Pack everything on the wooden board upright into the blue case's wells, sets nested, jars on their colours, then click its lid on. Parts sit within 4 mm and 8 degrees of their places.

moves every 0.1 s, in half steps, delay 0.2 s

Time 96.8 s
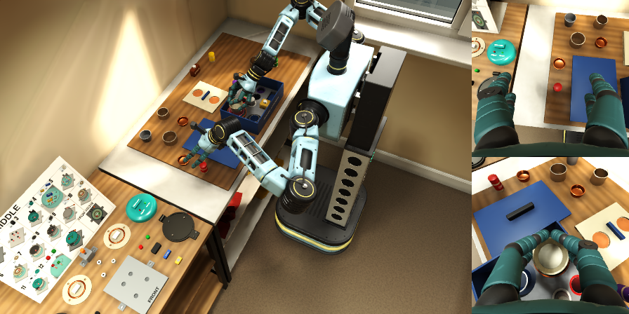C555 R476801531438571467454500589000t519492631i519508631m481536632r481464631e552742610 L446777453444579524539500592112t519566631i519434631m481434631r481566631e529749386

R502528501
R502522501
R504514501
hold
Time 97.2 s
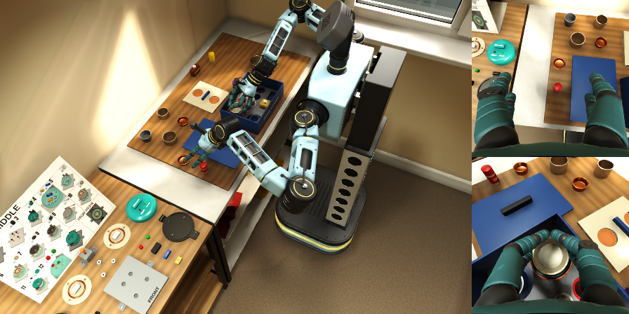C555 R476808531438571467454500589000t519492631i519508631m481536632r481464631e551746610 L446777453444579524539500592112t519566631i519434631m481434631r481566631e529749386

hold
hold
Rm500504500r500496500
Rm500507500r500493500
Rm500507500r500493500
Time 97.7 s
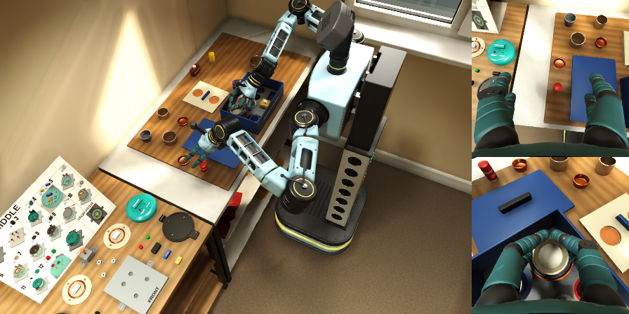C555 R476810531438571467454500589000t519492631i519508631m481537632r481464631e551747610 L446777453444579524539500592112t519566631i519434631m481434631r481566631e529749386

Rm500503500r500497500
Rm500499500r500501500
hold
hold
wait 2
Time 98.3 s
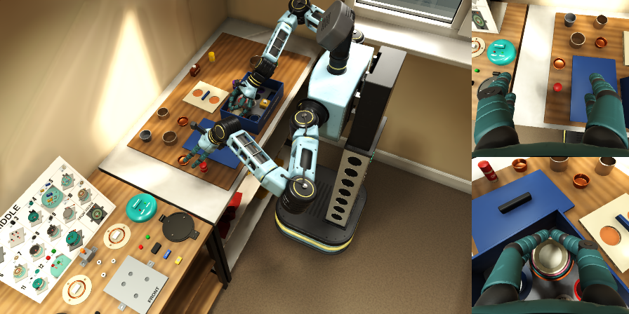C555 R476810531438571467454500589000t519492631i519508631m481541632r481459631e551747610 L446777453444579524539500592112t519566631i519434631m481434631r481566631e529749386

R502470501
R501442503499502502500e508460501
R500414506499508502500
R497408516500516500500
R489424543500526500500
R480448571500534500500
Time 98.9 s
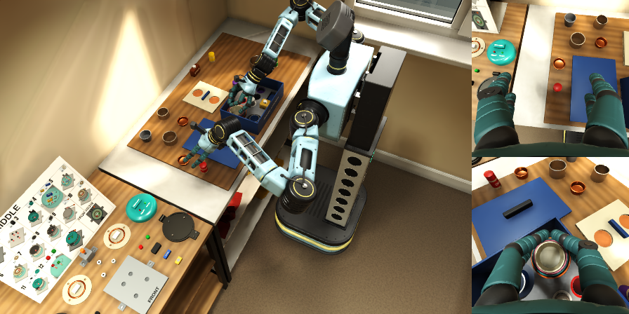C555 R475802532437570468455500589000t519492631i519508631m481541632r481459631e552742610 L446777453444579524539500592112t519566631i519434631m481434631r481566631e529749386

R471478598500540500500
R467498611500542500500
R466510613502544501500e515502511
R465514611502546501500
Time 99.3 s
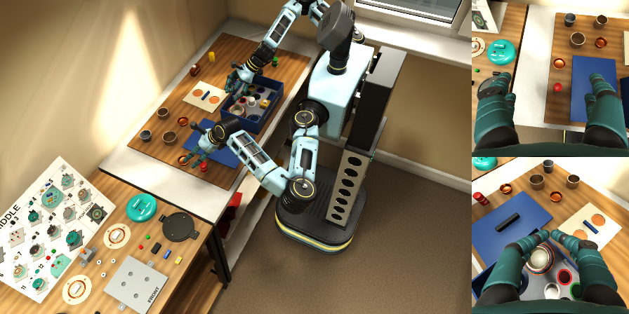C555 R472791542432571480472500596000t519492631i519508631m481541632r481459631e556737612 L446777453444579524539500592112t519566631i519434631m481434631r481566631e529749386

R466512607502548501500
R467512605500548500500
R469512605502548501500
R469512604501548503500
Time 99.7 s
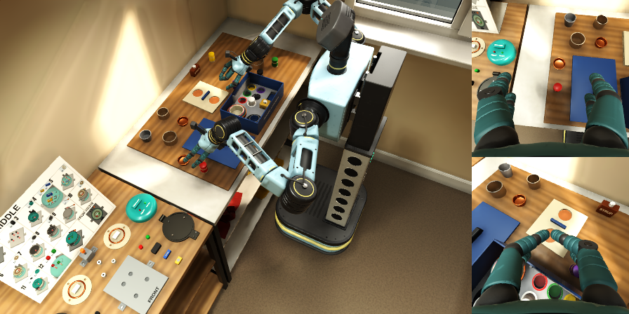C555 R465793562429571499499500600000t519492631i519508631m481541632r481459631e558738614 L446777453444579524539500592112t519566631i519434631m481434631r481566631e530749386

R469512604501546503500
R467512603502546501500
R467514605500546500500
R467512605500548500500
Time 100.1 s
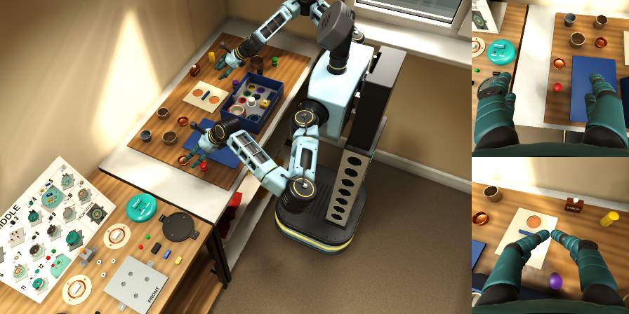C555 R459795581432571519527500596000t519492631i519508631m481541632r481459631e558740614 L446777453444579524539500592112t519566631i519434631m481434631r481566631e530749386

R466514607502548501500
R466512609502548501500e463510471
R462514612502546501500
R461512616502546501500
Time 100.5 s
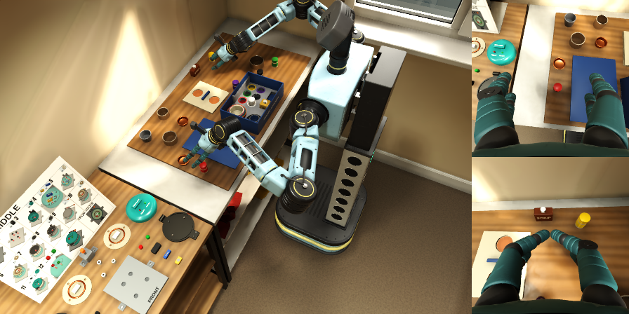C555 R453798600440571537553500585000t519492631i519508631m481541632r481459631e554743612 L446777453444579524539500592112t519566631i519434631m481434631r481566631e530749386

R465512611502542501500
R468510601501536503500
R476508576501526503500
R486506552501516503500
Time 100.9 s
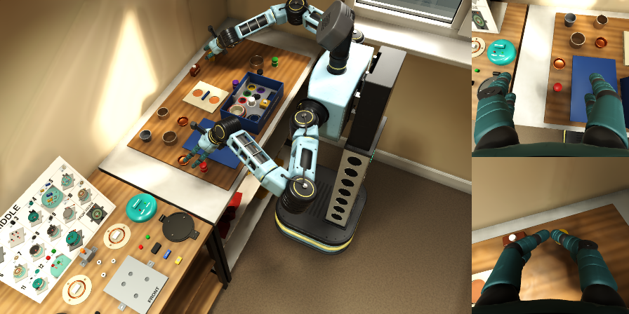C555 R446800620453571552574499567000t519492631i519508631m481541632r481459631e546746605 L446777453444579524539500592112t519566631i519434631m481434631r481566631e530749386

R493502527502508501500
hold
hold
hold
